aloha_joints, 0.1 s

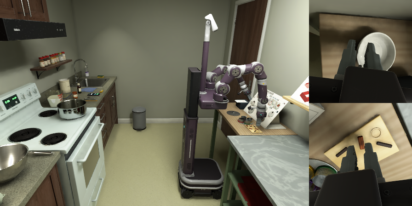R joints 7 27 40 99 0 13 15, 391 -231 57, 0 0 -100, -38 -92 0, 16. L joints 32 66 15 59 -125 -36 100, 605 398 53, 48 -26 -83, -13 -96 23, 19. Torso joints 792. Base. Camera -459 -1726 808, -2 94 -35, 100 2 0
[0.551, 1.145, 0.258, 1.028, -2.179, -0.623, 1.737, 0.20, 0.131, 0.477, 0.694, 1.731, -0.002, 0.233, 0.262, 0.17, 0.792, 0.000, 0.000, 0.000]

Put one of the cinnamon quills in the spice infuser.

[0.560, 1.063, 0.316, 1.056, -2.018, -0.595, 1.599, 0.20, 0.129, 0.544, 0.720, 1.693, -0.007, 0.178, 0.262, 0.17, 0.792, 0.000, 0.000, 0.000]
